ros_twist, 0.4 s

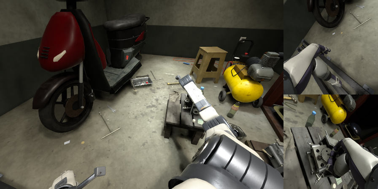R 351 -809 339, -2 -8 -100, -33 -94 8, 1, tips 18 34 106, 19 56 108, 7 45 64, -10 43 57, -22 42 52. L 382 11 347, 0 0 -100, -100 0 0, 96, tips 15 12 123, 21 -106 124, 4 -106 125, -13 -107 122, -28 -104 102. Base. Camera 113 -61 888, 58 -56 -59, -69 -72 0

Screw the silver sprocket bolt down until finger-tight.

right_twist: {linear: {x: 0.003, y: -0.005, z: 0.001}, angular: {x: 0.02, y: 0.13, z: 1.60}}
right_gripper: {position: 0.005}
right_thumb: {thumb_x: 0.000, thumb_y: -0.003, thumb_z: 0.000}
right_index: {index_x: 0.000, index_y: 0.003, index_z: -0.001}
right_middle: {middle_x: 0.000, middle_y: 0.000, middle_z: 0.000}
right_ring: {ring_x: 0.000, ring_y: 0.000, ring_z: 0.000}
right_little: {little_x: 0.000, little_y: 0.000, little_z: 0.000}
left_twist: {linear: {x: 0.000, y: 0.000, z: 0.000}, angular: {x: 0.00, y: 0.00, z: 0.00}}
left_gripper: {position: 0.096}
left_thumb: {thumb_x: 0.000, thumb_y: 0.000, thumb_z: 0.000}
left_index: {index_x: 0.000, index_y: 0.000, index_z: 0.000}
left_middle: {middle_x: 0.000, middle_y: 0.000, middle_z: 0.000}
left_ring: {ring_x: 0.000, ring_y: 0.000, ring_z: 0.000}
left_little: {little_x: 0.000, little_y: 0.000, little_z: 0.000}
cmd_vel: {linear: {x: 0.000, y: 0.000}, angular: {z: 0.000}}
